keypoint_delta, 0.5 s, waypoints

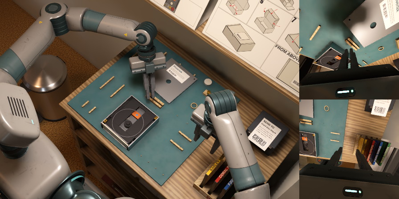R 218 1145 512, 0 100 0, 75 0 -66, 56. L 41 1266 770, 10 90 -41, 97 0 24, 8. Base. Camera 1331, 3 86 51, 100 -3 0

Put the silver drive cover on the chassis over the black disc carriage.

R500500500 L510529565570479516578479484
